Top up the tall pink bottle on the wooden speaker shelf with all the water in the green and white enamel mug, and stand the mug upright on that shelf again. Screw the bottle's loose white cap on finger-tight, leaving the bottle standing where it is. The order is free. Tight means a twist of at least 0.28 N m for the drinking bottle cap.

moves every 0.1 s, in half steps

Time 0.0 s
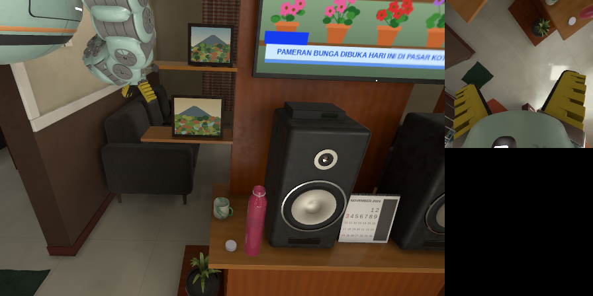C526 R425556468503600509587502450087e421514424

hold
R504502501502494498500
R507508505505484493500
R513514510506470487500
R518522516506456481500
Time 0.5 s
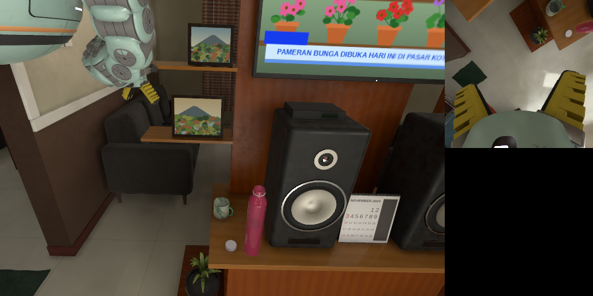C526 R426558469507599512592499461087e420515423

R525526519501442476500
R527530519494434471500
R529530518490430471500
R532528514484430472500
R534524510480430470500
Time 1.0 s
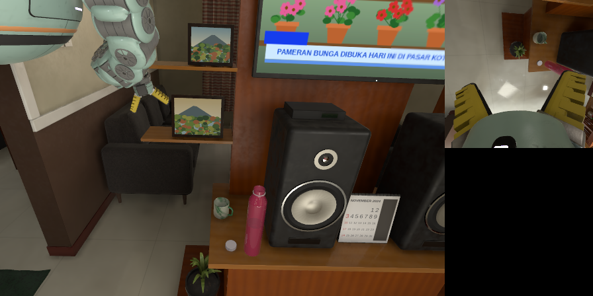C526 R434566474525596513593472525087e423519426

R535522505478432469500
R537520503474434469500e508518511
R538520499470436470500
R536516501469436468500
R536518499467438466500
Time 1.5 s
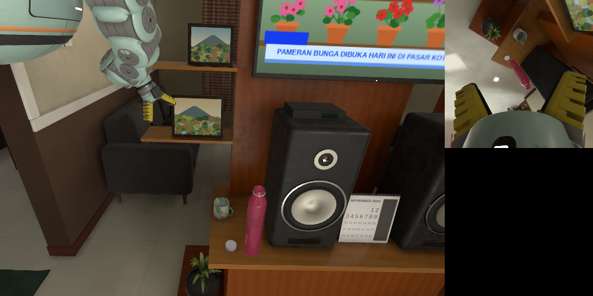C526 R444571475546588510550465579087e426523428

R537518503467438464500
R540518509469440464500
R539520517473440461500
R540522527477438461500e509530495
R541528537483436462500
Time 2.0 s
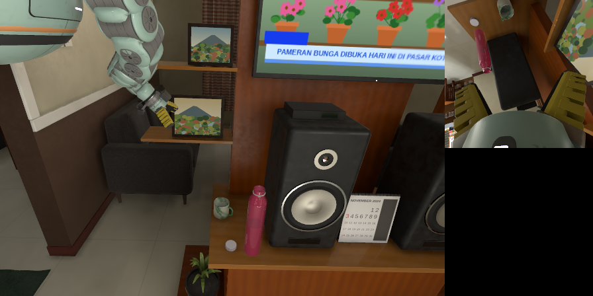C526 R455577479567571521488482598087e429527430

R543534549487434463500
R546542560493430465500
R547546568498426470500
R548548570501424478500
R548546570504422485500
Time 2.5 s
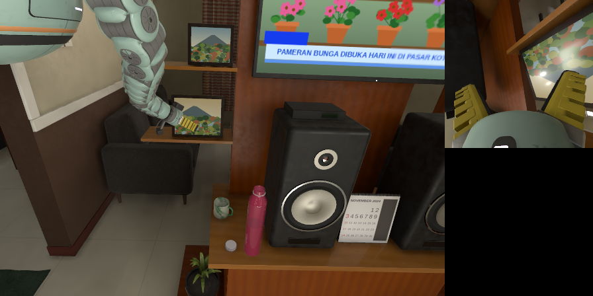C526 R467589496559555560429499571087e440538429

R547540562505420491500
R543530551503418496500
R539514537500422500500
R538494527501426504500
R533478520501432504500
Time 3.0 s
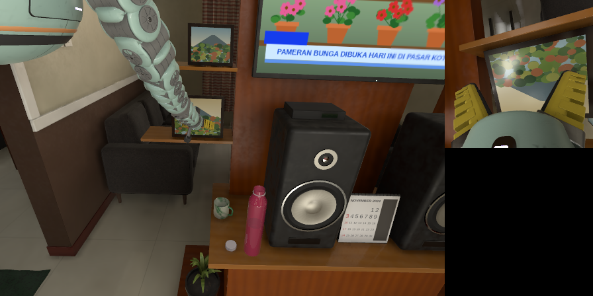C526 R476594506515554583401501516087e464544428

R529468508498442502500e601460513
R524462499496448501500e595448514
R523462491494448501500e585446517
R524450485487442496500
R529432476483434490500
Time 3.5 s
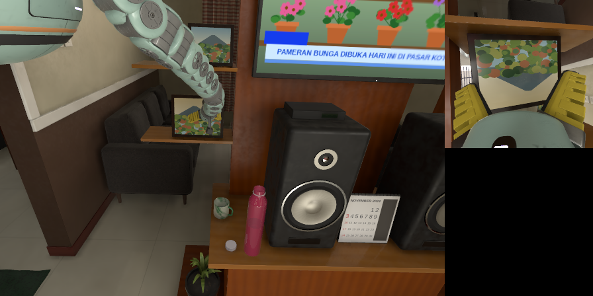C526 R483583504471560574408503461087e487531432

R528424468477432481500
R522422469472434471500
R520430471466442460500
R515438476465448452500
R513448480464456444500
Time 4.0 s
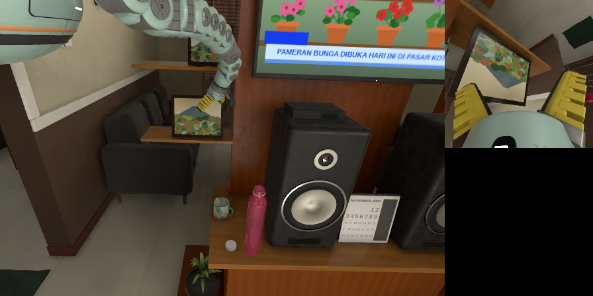C526 R489566496466587536443511419087e496500444

R516456486464462438500
R517456490467468436500
R517458492469472434500
R520454497472474429500
R516452500476474427500
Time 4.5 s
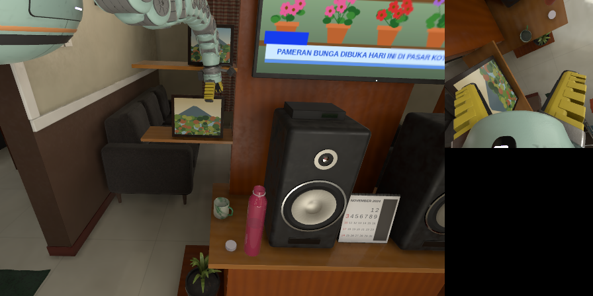C526 R494557493512599508472511405087e479485454

R516444502480474426500
R513442504480474428500
R509442505483476434500
R507442505488478439500e450522488
R507448505491482451500e468526484
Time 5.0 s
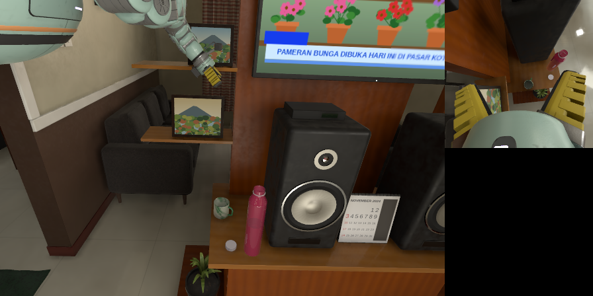C526 R498540493570572503502502400087e461484455

R501462504496488466500e478526487
R501476504499494480500e490516489
R500490502501498492500e496506497
R498498502
hold
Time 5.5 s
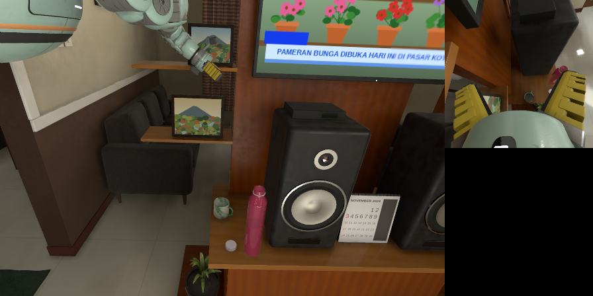C526 R498536493578563506507500400087e458487453

hold
R500504502e500506500
R500510502
R498520500e500518500
R500526500e498526498
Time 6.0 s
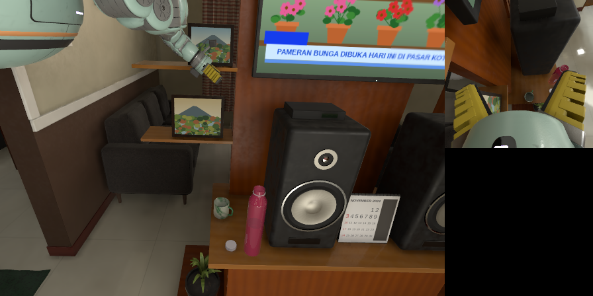C526 R498539493578563506507501400087e458489453

R500538498e498538498
R500544500e500546500
R500550502e500552500
R498558500e498556500
R500554500e498552500
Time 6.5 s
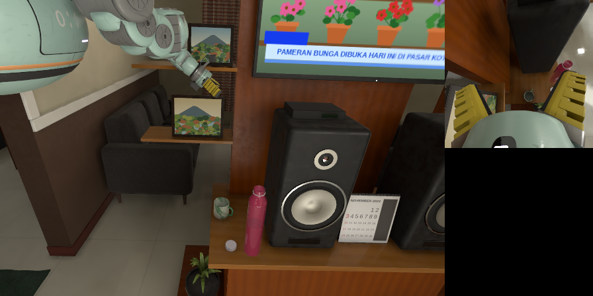C526 R498553493578563506507501400087e458502453

R500550500e500548500
R502544500e500544498
R500544500e500544500
R500544500e500544500
R500546500e500546500
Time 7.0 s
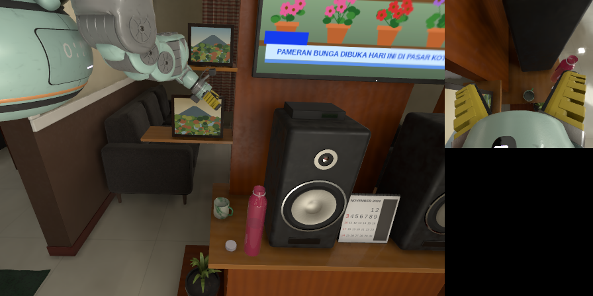C526 R498565493578563506507501400087e458514453

R500546500e500546500
R500546500e500546500
R500542500e498544498
R500544500e500544500
R500544500e500544500
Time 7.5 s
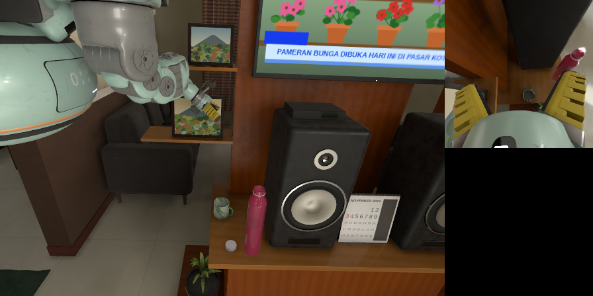C526 R498577493578563506507501400087e458526453

R500544500e500544500
R500544500e500548498
R500546500e500546500
R500542500e500540500
R500540502e500540500
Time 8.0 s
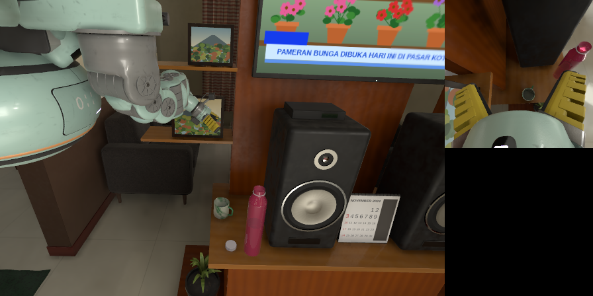C526 R498587493578563506507501400087e458538453

R500544500e500544500
R500542500e500542500
R500542500e500542500
R500542500e500542500
R500542500e500542500
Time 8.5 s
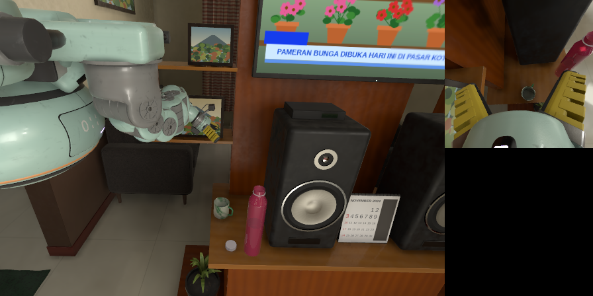C526 R498600493578563506507501400087e458549453

R500536500e502540498
R500532500e502534498
R500524500e500524500
R500516500
hold
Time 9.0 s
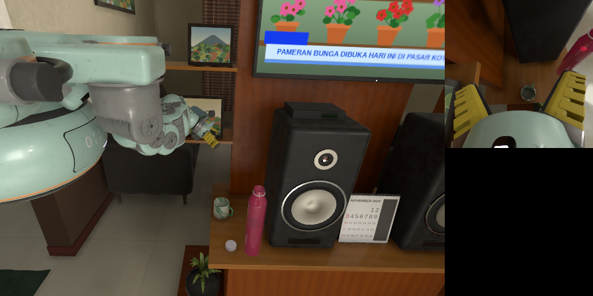C526 R498606493578563506507501400087e458557453

hold
hold
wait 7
R500502500
R500508500e498510500
R500518500e500518500
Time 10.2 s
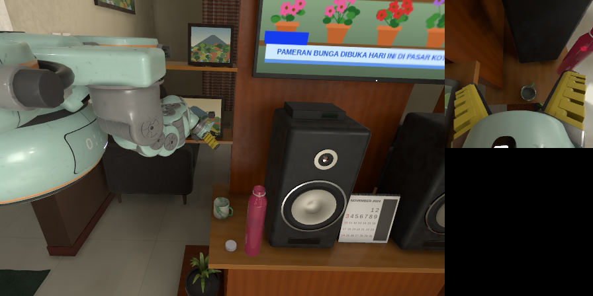C526 R498608493578563506507501400087e458558453

R500528500e498528502
R500534502e500536500
R498544500e498544498
R500550498e500548498
R502556500e500556500
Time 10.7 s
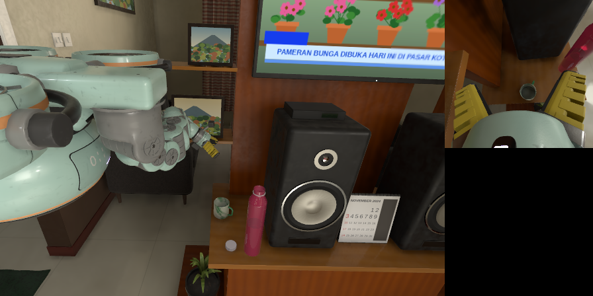C526 R498619493578563506507501400087e458568453

R500558500e500558500
R498554500e498552500
R500544500e498544500
R502542500e500544500
R500540500e500542498
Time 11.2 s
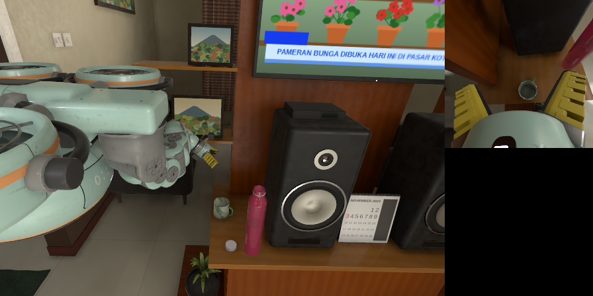C526 R498632493578563506507501400087e458581453

R500544500e500544500
R500544500e498544500
R500546500e500546500
R500546500e500546500
R502542500e500542500
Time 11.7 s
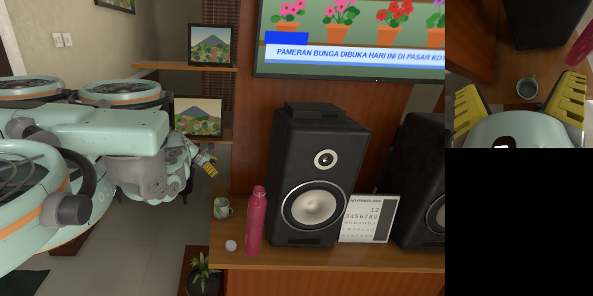C526 R498644493578563506507501400087e458593453

R500540500e498540500
R500542500e498542500
R500546500e500546500
R500546500e500546500
R500546500e500546500
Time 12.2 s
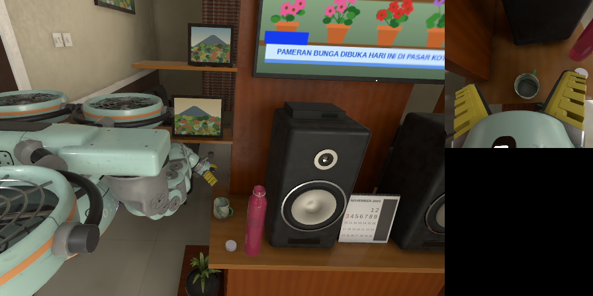C526 R498655493578563506507501400087e458605453

R500544500e500544500
R500542500e500542500
R500540500e498542500
R500544500e500544500
R500542500e498542498
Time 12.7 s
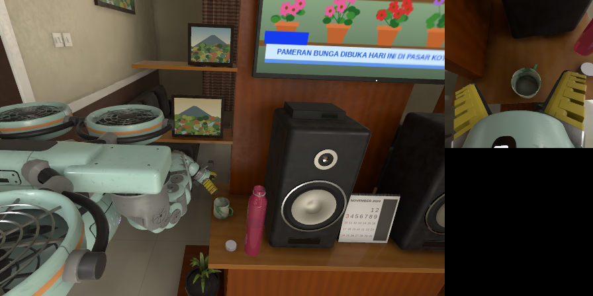C526 R498667493578563506507501400087e458616453

R500542500e500542500
R500540500e500542498
R500536500e500538498
R500526500e502528498
R500518500
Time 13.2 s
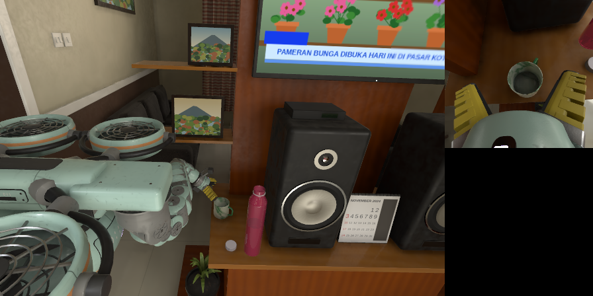C526 R498675493578563506507501400087e458626453

hold
hold
hold
hold
R501508506500490498460
R502514514499480494460e503512492
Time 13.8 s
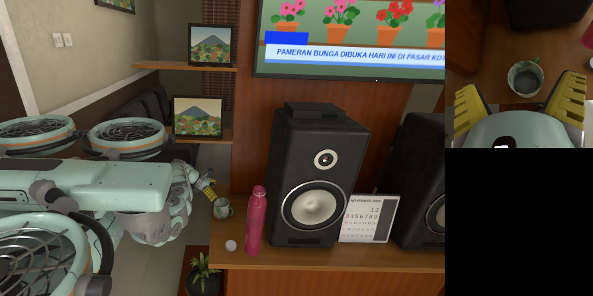C526 R498677494578562508509501400087e458627452

R507520519499474492460e505516491
R507526525501472492500
R509528523501478494500
R509524519502486498460
R512524513502492498460
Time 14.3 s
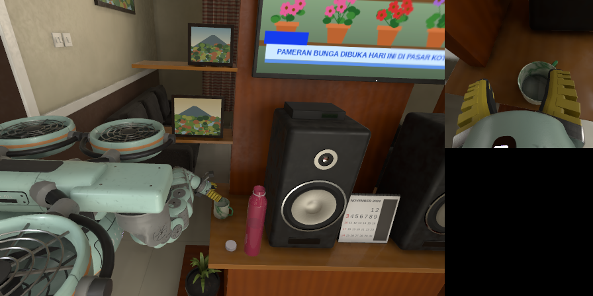C526 R500683499578558523529499404067e460632452

R513524506
R511524505
R513522504
R513524504
R512522502
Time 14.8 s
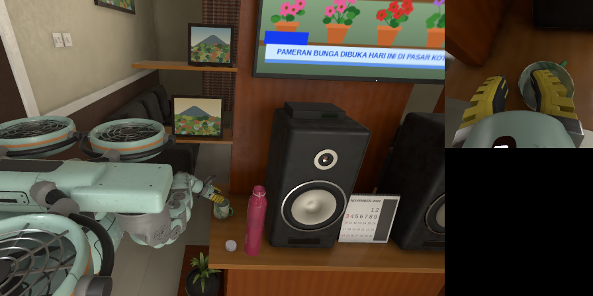C526 R503689501578557525530500405036e462639452

hold
R502504500
hold
hold
R500500500500500500464
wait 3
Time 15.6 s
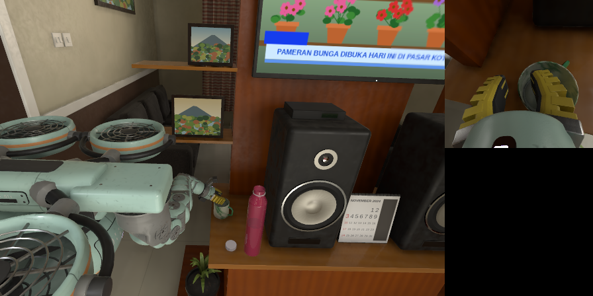C526 R504691501578557525530500405036e462641452

hold
hold
hold
hold
hold
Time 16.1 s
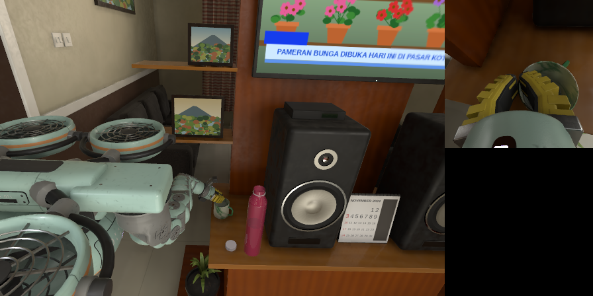C526 R504691501578557525530500405003e462641452

hold
hold
hold
hold
hold
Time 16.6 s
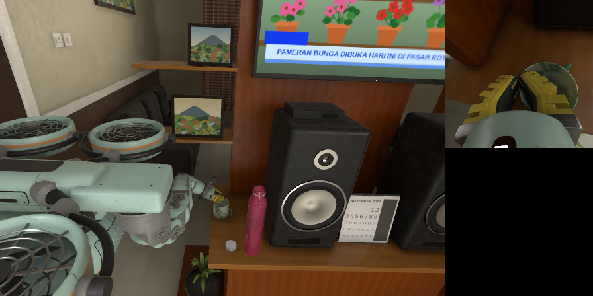C526 R504690501578557525531500405001e462641452

R494492503
R487482506498504500500
R483470508500508500500
R489466506500514500500
R505468491500522498500
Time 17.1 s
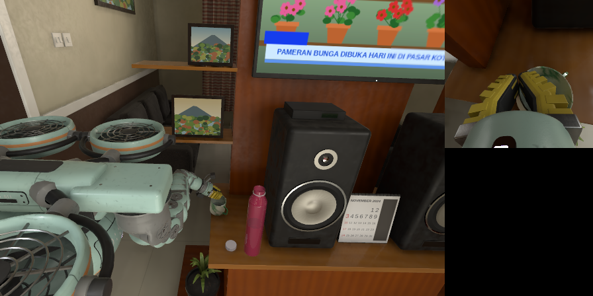C526 R502686502579557522527500404000e459639454

R515474478500526498500
R520480469500528498500
R522486467500528498500
R516490472500522498500
R509494477500516500500
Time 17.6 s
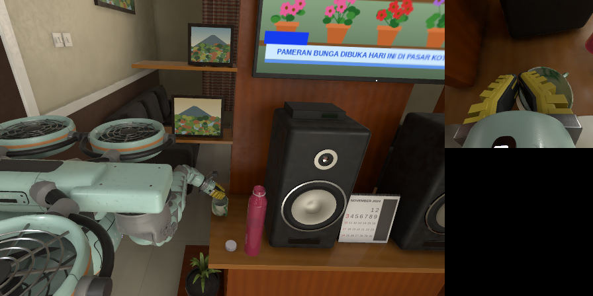C526 R506681495582557502502500400000e458640455

R504496487
R503498496500504500500
hold
R498500500
R500500500498500500500
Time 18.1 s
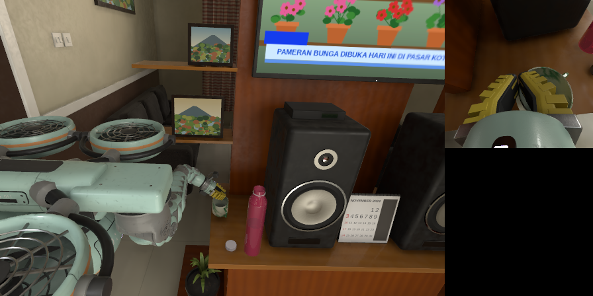C526 R507681494582557499498500400000e458640455

hold
hold
R500498500e497506496
R500492500e497500496
R500482500e498486498
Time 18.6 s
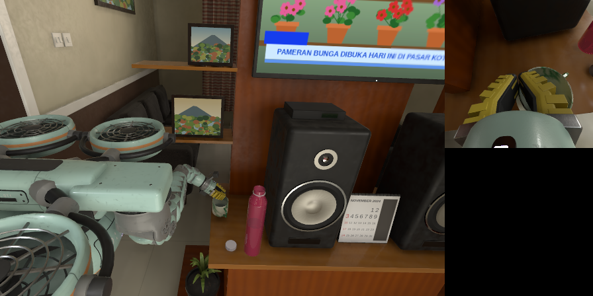C526 R507681494582557498498500400000e457640455

R500468500e500472498
R500456500e502460498
R502448500e504456497
R502452500e504458497
R500464500e500464500
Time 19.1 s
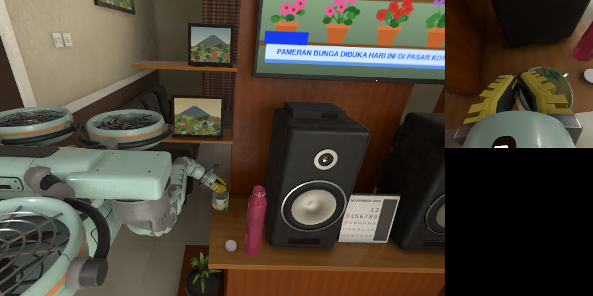C526 R507669494582557498498500400000e458630455

R500468500e498464498
R498464500e498462498
R500462500e500462498
R500460500e500460498
R500460500e500460500
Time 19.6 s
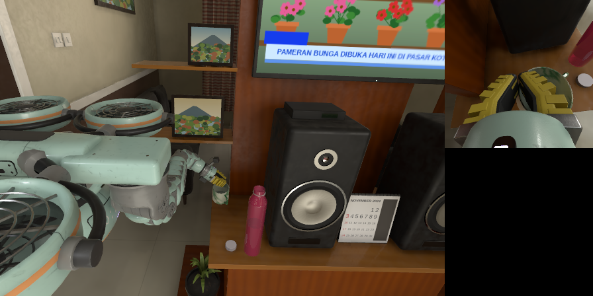C526 R507660494582557498498500400000e458621455

R500462500e500462500
R502464500e500462500
R500462500e500460500
R500464500e500462500
R500462500e500462500
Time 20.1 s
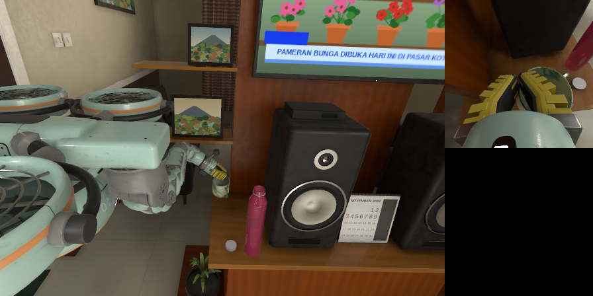C526 R507650494582557498498500400000e458611455

R500460500e500460500
R500462502e498462498
R500464500e500464500
R500466500e500466500
R500476500e496470501
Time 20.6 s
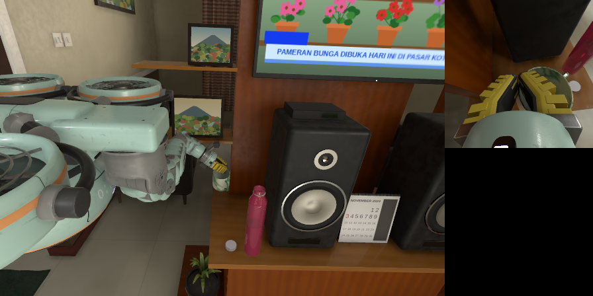C526 R507640494582557498498500400000e458601455

R500488500e494480503
Re494492503
hold
hold
hold
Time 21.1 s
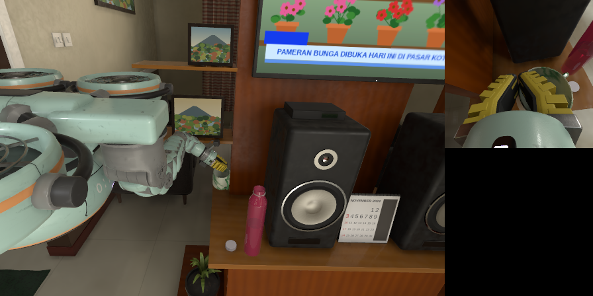C526 R507639494582557498498500400000e457599455

R501484492500506500500
R504470483500512500500
R521452479500510500500e522488485
R540436479e534490481
R551430473500496498500e536498467
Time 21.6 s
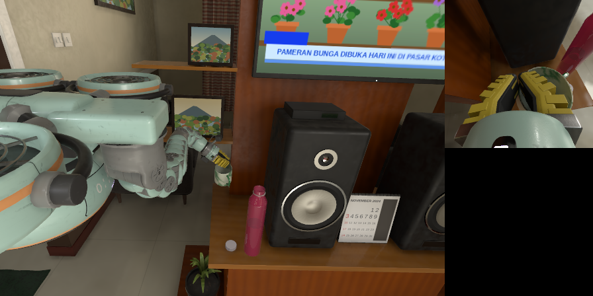C526 R509632490582557494492500400000e461598453

R550434467500490498500e529506460
R544438454500490498500e517510457
R537438445e503504461
R526440440506502499500
R520440439514508498500
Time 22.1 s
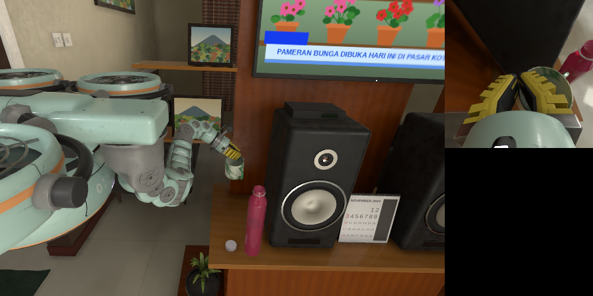C526 R520615480582557500499501400000e464599442

R519450443522512501500e476500485
R517464449529514504500e481502494
R518472453531516504500e489502495
R521480457529516506500
R518486467525512507500
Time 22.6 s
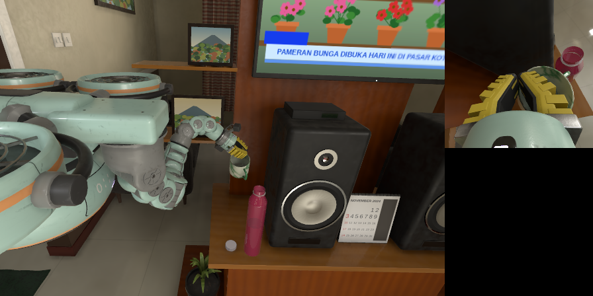C526 R525605464580560505486527405000e460599439

R515492476519510506500
R508494487512506502500
R503496496
hold
hold
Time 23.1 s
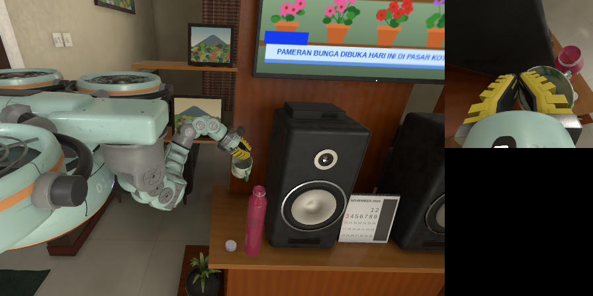C526 R527604461579561508481536409000e461598438

hold
hold
R500498502
hold
R500498502
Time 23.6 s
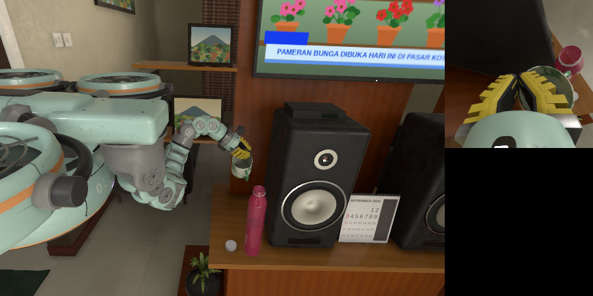C526 R528603461579561508481536409000e461598438

hold
hold
R516500500504502499500
R533504502508504497500
R548508500511506494500
